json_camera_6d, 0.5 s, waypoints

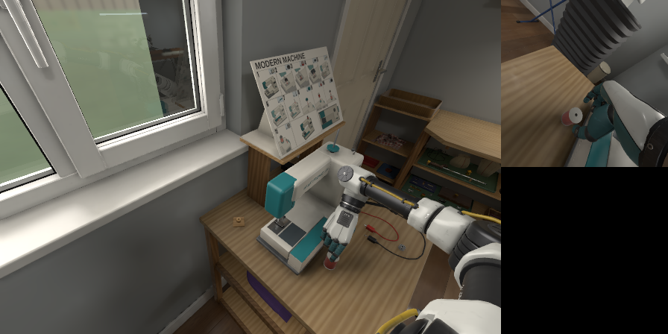R 262 255 688, -6 81 59, -58 45 -68, 35, tips 15 12 124, 15 81 126, 6 44 75, -10 40 66, -21 39 60. Base. Head -33 34. Camera 1415, 3 -79 -61
{"arm": {"position": [0.262, 0.255, 0.688], "rotation": [0.813, 0.378, -0.443, -0.580, 0.452, -0.678], "gripper": 0.035, "thumb": [0.015, 0.012, 0.124], "index": [0.015, 0.081, 0.126], "middle": [0.006, 0.044, 0.075], "ring": [-0.010, 0.040, 0.066], "little": [-0.021, 0.039, 0.060]}, "base": [0.000, 0.000, 0.000], "head": [-0.574, 0.593]}

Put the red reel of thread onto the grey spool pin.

{"arm": {"position": [0.259, 0.284, 0.709], "rotation": [0.822, 0.370, -0.432, -0.567, 0.459, -0.684], "gripper": 0.035, "thumb": [0.015, 0.012, 0.124], "index": [0.015, 0.082, 0.126], "middle": [0.006, 0.044, 0.074], "ring": [-0.010, 0.041, 0.066], "little": [-0.021, 0.039, 0.059]}, "base": [0.000, 0.000, 0.000], "head": [-0.572, 0.593]}
